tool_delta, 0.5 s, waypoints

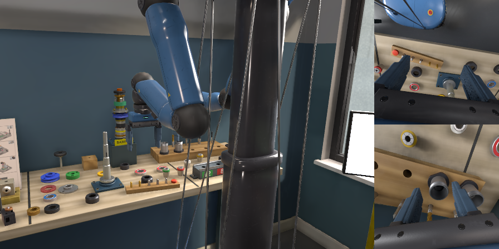R -25 426 1477, 0 100 0, -65 0 -76, 56. L -149 326 1016, 0 100 0, -89 0 -46, 94. Base. Camera 548, 0 24 97, 100 -2 0

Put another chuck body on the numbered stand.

R490502501500499499500 L501499500 B500499500
